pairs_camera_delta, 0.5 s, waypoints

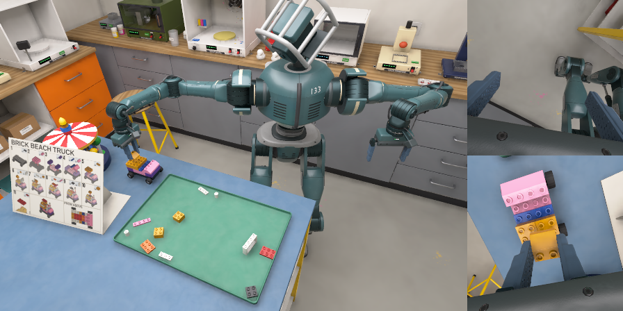R -417 -7 1235, 7 76 65, -46 60 -65, 30. L 566 8 1105, 5 76 65, -100 -1 9, 110. Base. Camera 906, -5 -75 -66

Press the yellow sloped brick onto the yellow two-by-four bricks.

R: position x=-19 y=+2 z=+30 rotation rx=+0.0 ry=-2.8 rz=-1.7 grip=-11 | L: position x=+0 y=+0 z=+0
